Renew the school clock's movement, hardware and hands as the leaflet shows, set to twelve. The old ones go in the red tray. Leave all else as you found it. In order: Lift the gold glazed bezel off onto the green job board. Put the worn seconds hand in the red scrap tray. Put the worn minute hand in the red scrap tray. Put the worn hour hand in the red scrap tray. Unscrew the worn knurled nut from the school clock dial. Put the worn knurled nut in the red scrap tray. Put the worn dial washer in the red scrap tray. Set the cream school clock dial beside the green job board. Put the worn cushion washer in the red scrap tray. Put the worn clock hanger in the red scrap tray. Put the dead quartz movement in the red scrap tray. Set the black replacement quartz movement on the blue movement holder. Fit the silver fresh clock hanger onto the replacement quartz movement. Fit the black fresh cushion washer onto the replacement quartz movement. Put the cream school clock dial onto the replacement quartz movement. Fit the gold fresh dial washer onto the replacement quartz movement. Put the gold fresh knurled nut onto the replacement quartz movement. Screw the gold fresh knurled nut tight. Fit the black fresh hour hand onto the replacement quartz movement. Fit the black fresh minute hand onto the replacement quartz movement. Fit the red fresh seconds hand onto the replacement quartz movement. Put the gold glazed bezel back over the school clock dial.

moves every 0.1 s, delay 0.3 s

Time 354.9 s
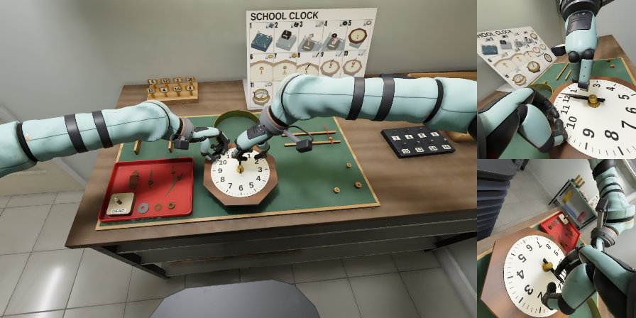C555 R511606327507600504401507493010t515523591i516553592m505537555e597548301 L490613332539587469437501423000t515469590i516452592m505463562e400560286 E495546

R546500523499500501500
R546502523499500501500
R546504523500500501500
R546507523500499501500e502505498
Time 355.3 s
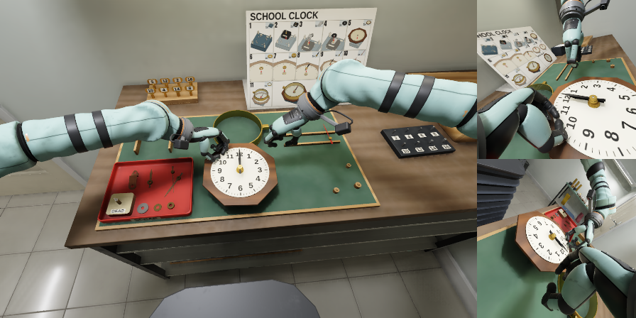C555 R531606338504600502400504492010t515523590i515555592m505537561e607549294 L490613332539587469437501423000t515469590i516452592m505463562e399560286 E495546

R545509523499499501500
R544510523
R542510521500500500500
R539511519500500500500e486519509
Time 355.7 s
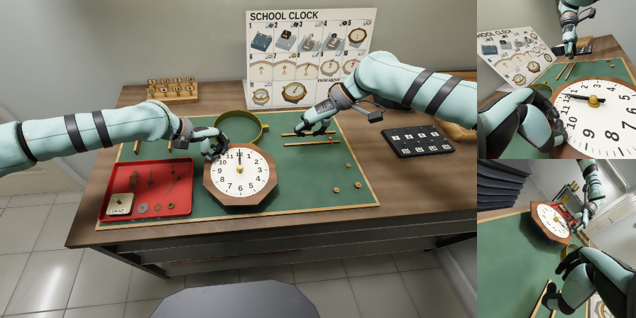C555 R552608348501600501400501491010t515523590i515555592m505536562e611551291 L490613332539587469437501423000t515469590i516452592m505463562e399560286 E495546

R526512513500500500500e485522508 Lt499501500
R514514506e487519506
R505508502
hold
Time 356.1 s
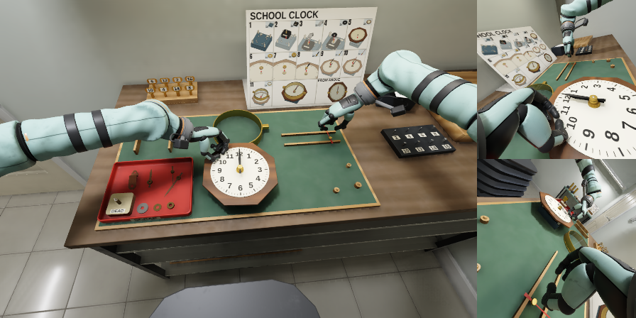C555 R571613358499600500400499490010t515523590i515555592m505536562e607557293 L490613332539587469437501423000t515469590i516452592m505463562e399560286 E495546

hold
hold
Lt500500501
Li500501500
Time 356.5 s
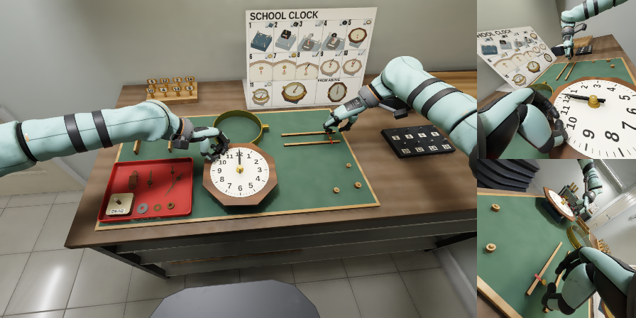C555 R575617360499600500400499490010t515523590i515555592m505536562e605562294 L490613332539587469437501423000t515469590i516452592m505463562e399560286 E495546

R498498498
hold
hold
hold
R498504499 Lt499500500
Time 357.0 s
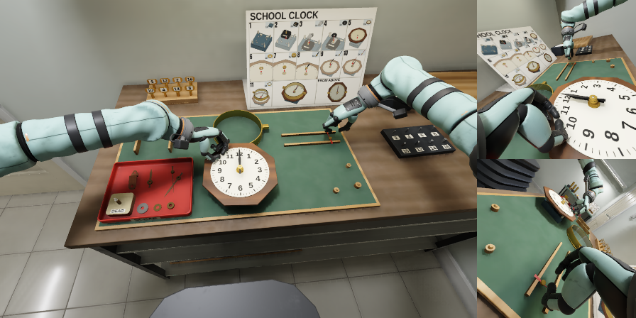C555 R575617360499600500400499490010t515523590i515555592m505536562e605562294 L490613332539587469437501423000t515469590i516452592m505463562e399560286 E495546

R497509498
R498511498500499500500
R498511498 Li500499500
R499509499
